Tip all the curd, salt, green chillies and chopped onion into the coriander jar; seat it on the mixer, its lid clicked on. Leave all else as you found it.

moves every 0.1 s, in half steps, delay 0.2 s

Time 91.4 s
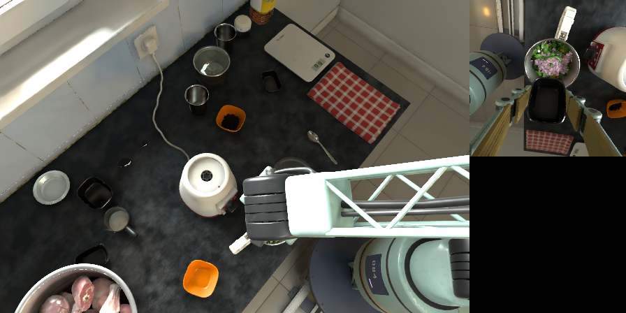C569 R535690291520596521425501567072e607538259

R510496513470500530500
R508496515471500528500
R505498519474502525500
R500498534478504523500
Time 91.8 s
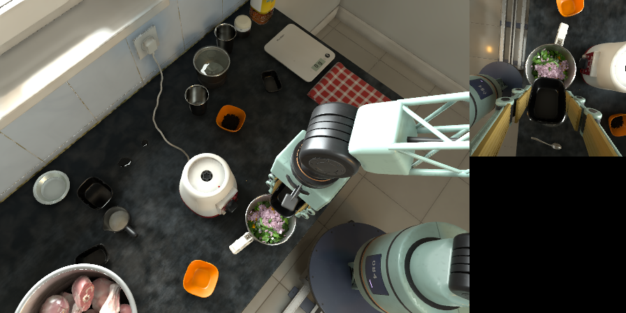C569 R537689294498600497425500567072e625533263

R497498547481506523500
R496498554482506522500
R496504561483508520500
R494514573486510520500
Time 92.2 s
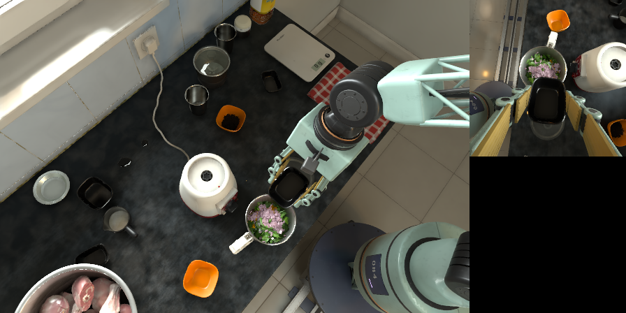C569 R537689302480596480428499569072e630533268

R490522580487512518500
R491536589487516518500
R492556594490520515500
R491572602491522514500
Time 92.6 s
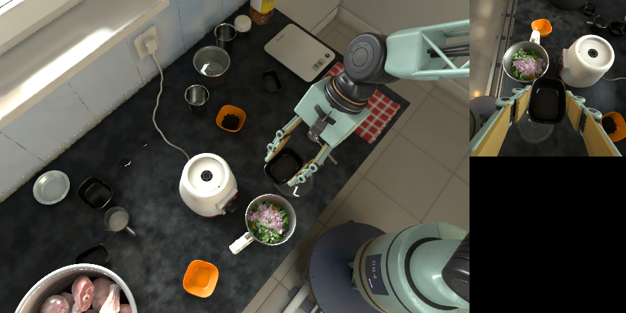C569 R535692317465589470433499574072e626535279

R489576600491522514500
R491578602493524515500
R491576602494524513500
R492578587494520511500
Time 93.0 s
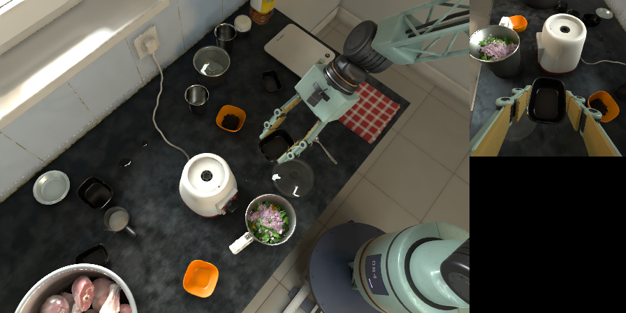C569 R533706338451581468444500583072e617543303

R493582565496516507500
R495578535499510504500
R498566512
R498550499
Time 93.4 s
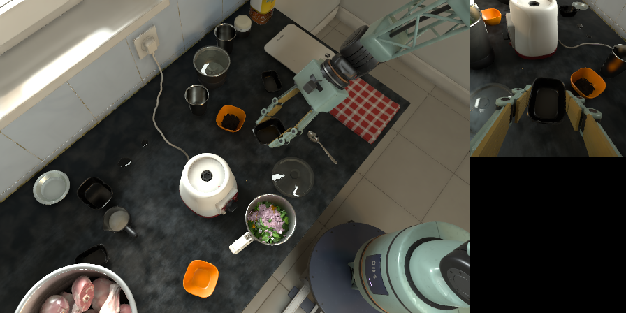C569 R532723355442575470455501589072e610555328

R499536494503502497528
R501520496501500498500
R500510500
hold
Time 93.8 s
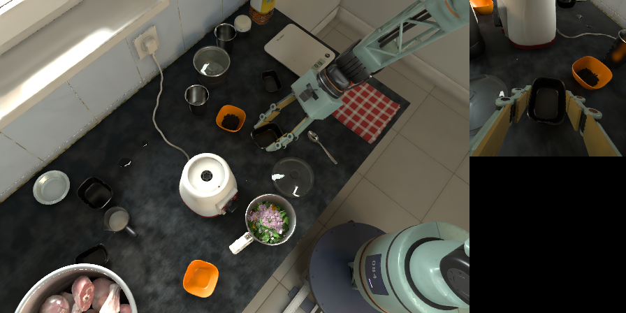C569 R531732355441575471456500590076e606561336

hold
hold
R504474501
R507444504
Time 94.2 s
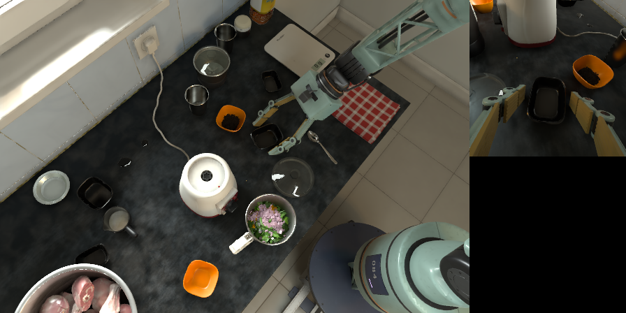C569 R531733355441575471456500590100e606562337

R512412505
R514402502500500500492
R529410472499496502500
R544426441497492503500
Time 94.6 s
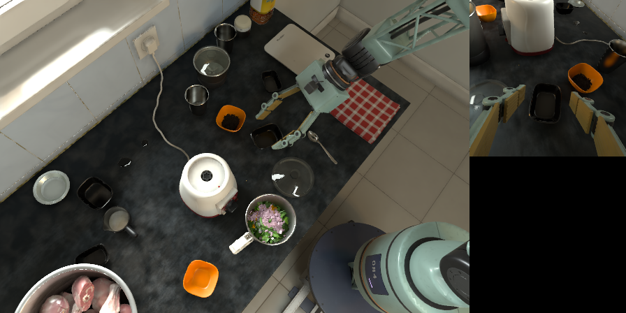C569 R533720356441576472456500590100e611556330

R556442417495490506500
R562448406495488506500
R562454403495486506500
R557458410493486505500
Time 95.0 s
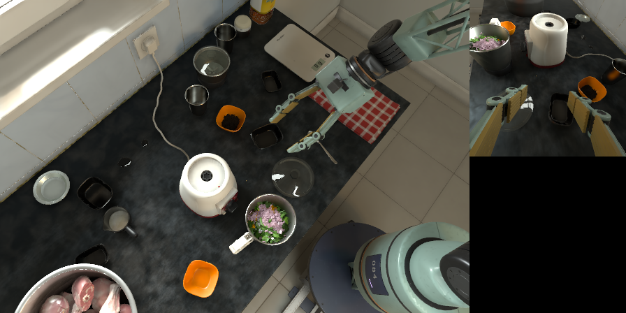C569 R543705344440574469453499588092e622545314

R548468430493488502500
R530478452494490501500
R515490476
R506496489
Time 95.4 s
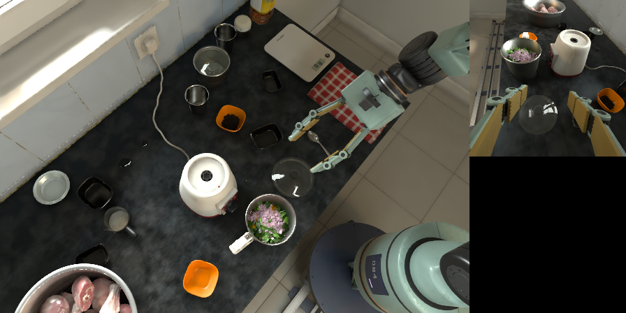C569 R554697327440571464447498585092e632539300

hold
R500500500497498500500
R499502502
hold
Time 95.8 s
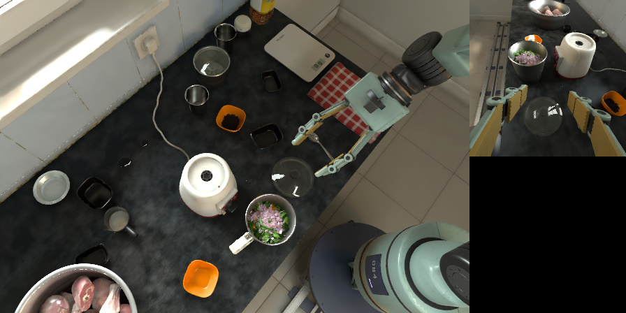C569 R555696325441571462445500584092e633538297

hold
hold
hold
hold
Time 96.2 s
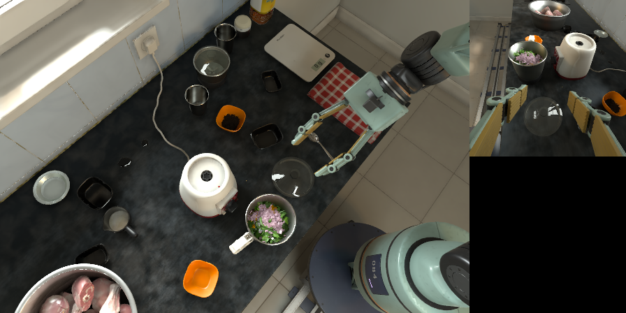C569 R555696325441571461445500584092e632538298

hold
hold
hold
hold
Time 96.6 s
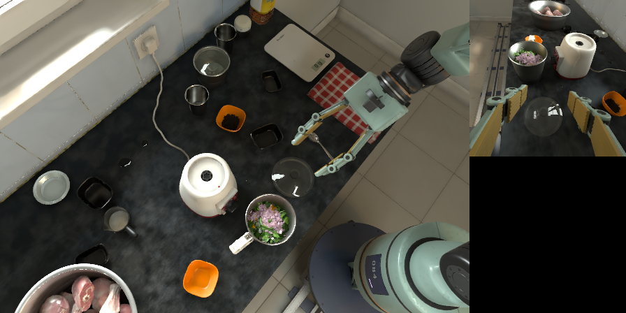C569 R555696325441571461445500584092e632538299

hold
hold
hold
hold
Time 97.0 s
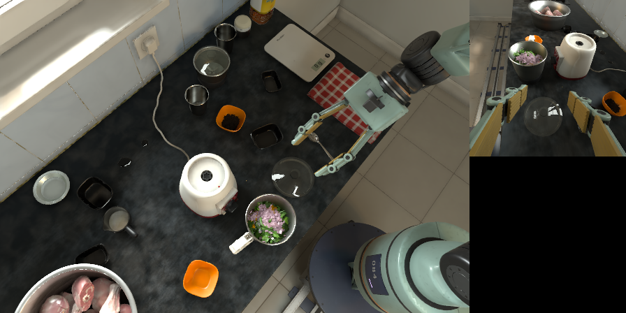C569 R555696325441571461445500584092e632538299

R498518499500500500460
R495540496
R491566495
R491578492
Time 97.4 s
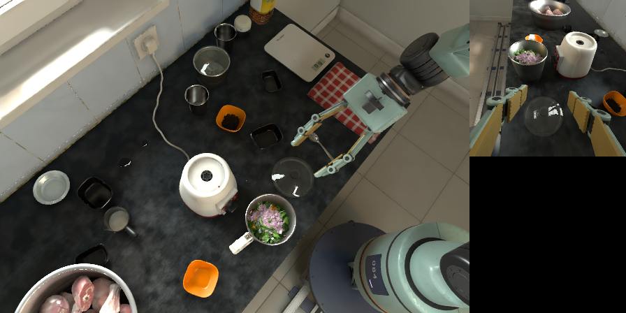C569 R555699325441571461445500584089e632539300

R489582494
R491574492
R494562495
R497548497
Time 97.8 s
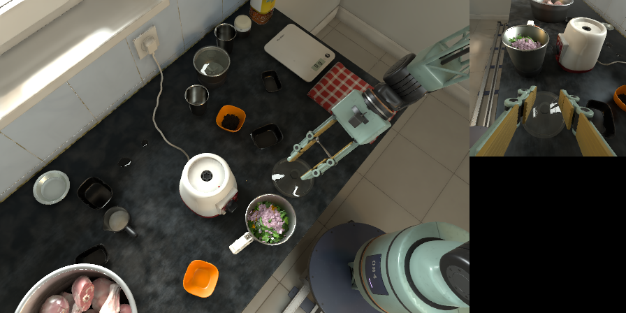C569 R553715324441570460445500583052e624545314

R500538500
R500530500501502498460
R500520500501500498460
R501508498501500498460
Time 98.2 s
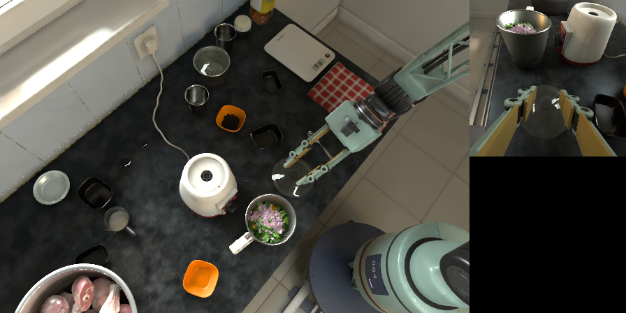C569 R552725323440570461445500584052e618552325

R500502500501500498460
hold
hold
hold
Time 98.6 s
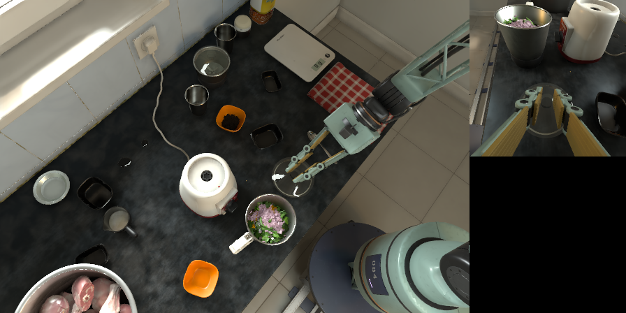C569 R552726323441571461445500584025e616553327

hold
R502474501
R500442503
R501408498
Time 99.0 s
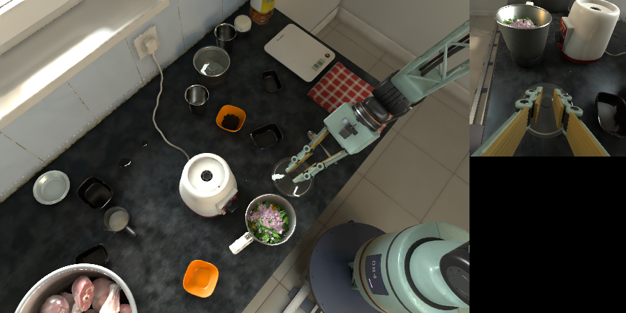C569 R552726323441571461445500584025e616553327

R497390497
R496378492499498502500
R489380485497494503500
R474394463497486503500
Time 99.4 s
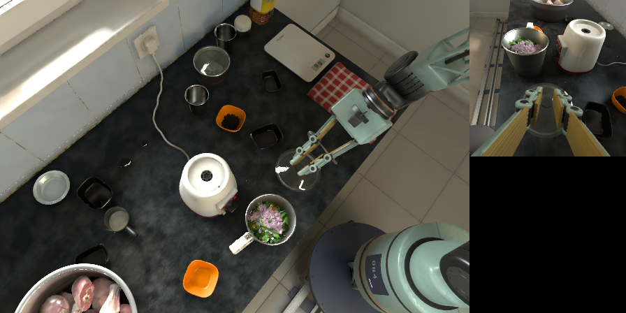C569 R552706323442572462445500584025e625543309

R459412437497476503500
R445442413496468505500
R437468401496464505500
R434486398493464505500
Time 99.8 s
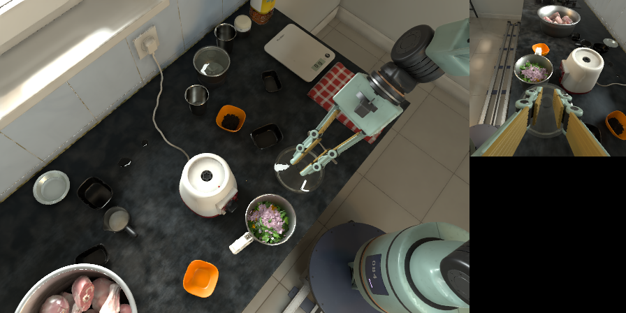C569 R546686314447573456436500577025e633536287

R438490399493464505500
R445500413493470505500
R456512427495476503500
R473526454496484505500
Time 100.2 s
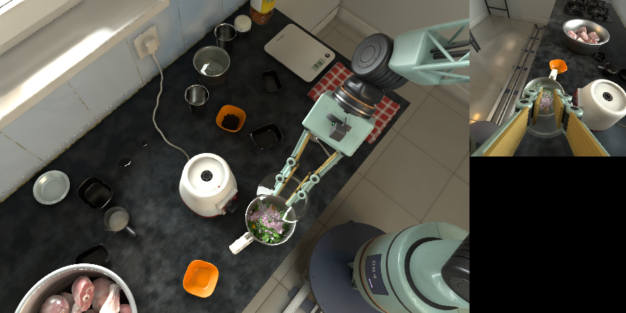C569 R534682293460572444419500558025e626536283

R487534478
R497528495
hold
hold
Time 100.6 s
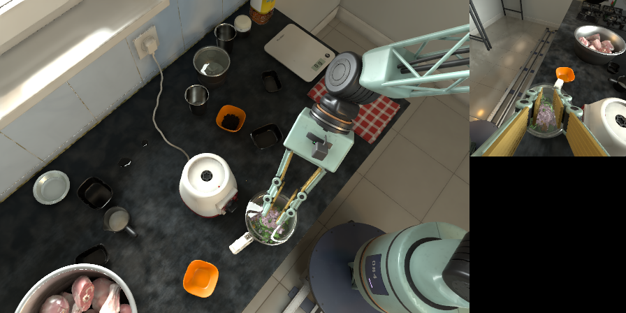C569 R529688285465571439413500550025e617538285

hold
hold
hold
hold
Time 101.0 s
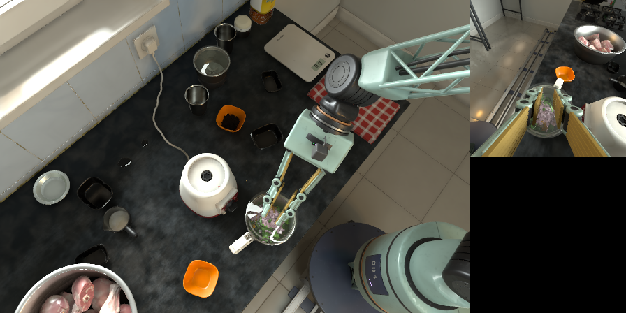C569 R529688285464571439414500550025e616538286

R497502500
hold
R500500500
hold
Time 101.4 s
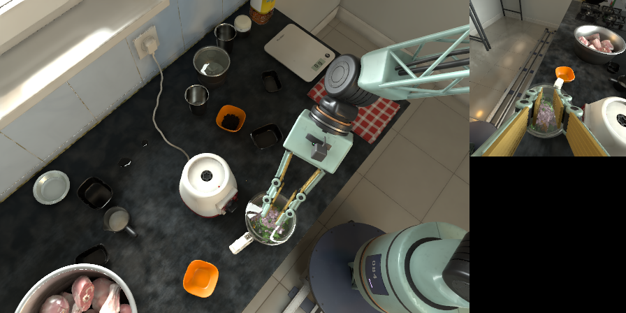C569 R528689285465571439413500550025e616539287

hold
hold
hold
hold
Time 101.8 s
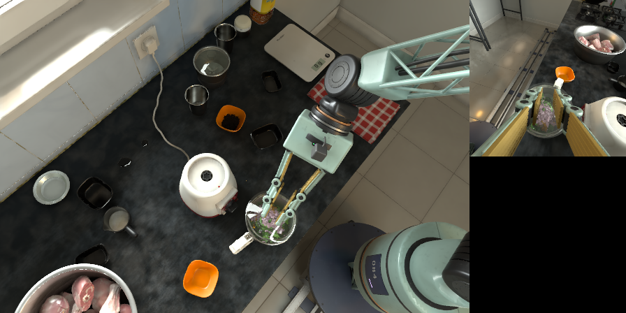C569 R529688285464571439414500550025e616538286

hold
hold
hold
hold
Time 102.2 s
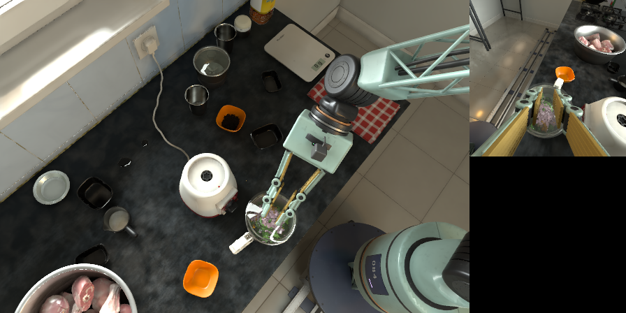C569 R528688285464571439413500550025e616539286

hold
hold
hold
hold
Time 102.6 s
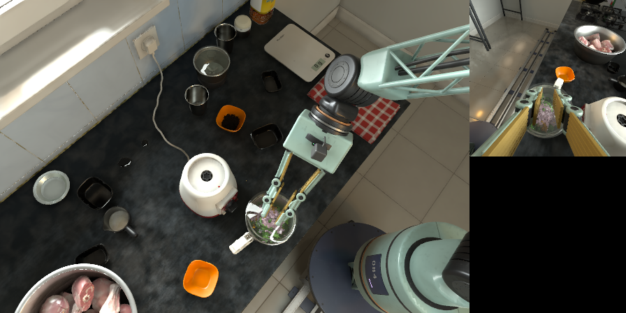C569 R528688285464571439413500550025e616539286

hold
hold
hold
hold
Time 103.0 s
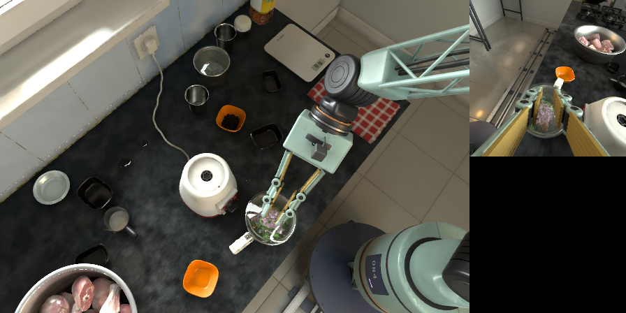C569 R528688285464571439413500550025e616539286

hold
hold
hold
hold
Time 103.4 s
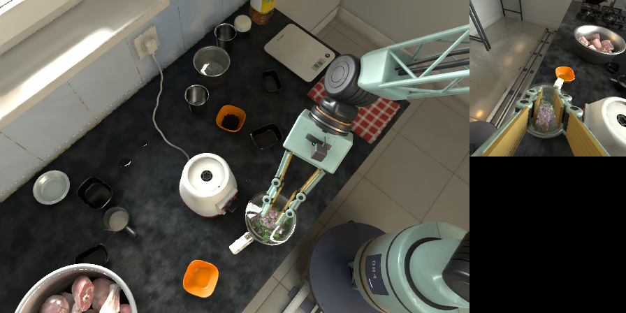C569 R528688285464571439413500550025e616539286

hold
hold
hold
hold
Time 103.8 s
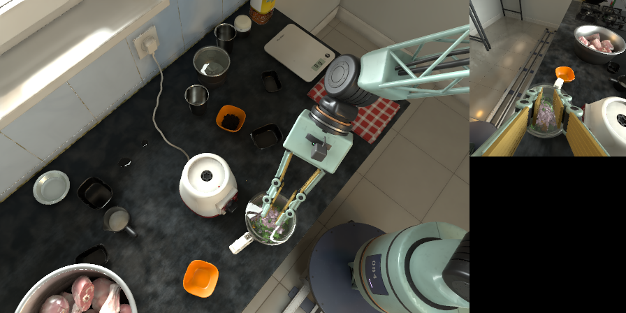C569 R528688285464571439413500550025e616539286

hold
hold
hold
hold
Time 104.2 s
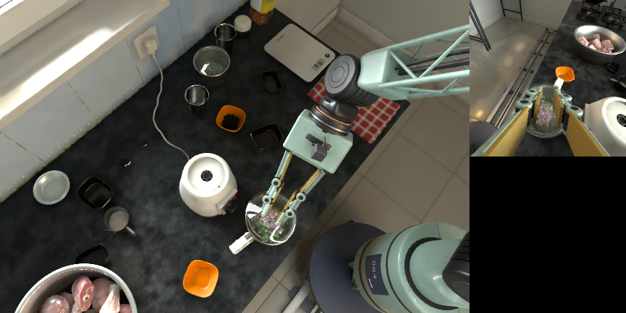C569 R528688285464571439413500550025e616539286

R500502500
R500510497
R501518496
R501520496
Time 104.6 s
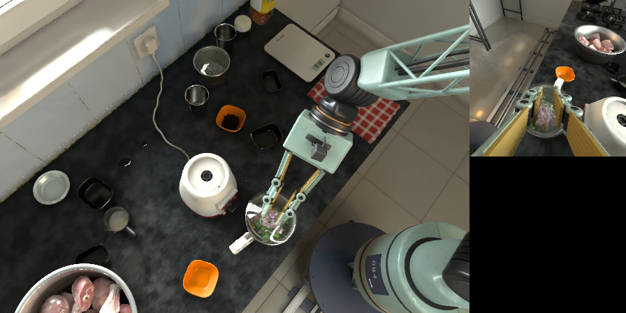C569 R528689285464571439413500550025e616539287

R501518498
R500516500
R498516499
R498520499
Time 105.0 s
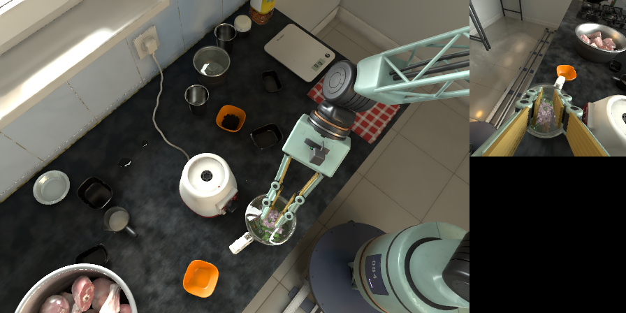C569 R529693284464570439414500550025e613540289

R498526496
hold
hold
R498528496
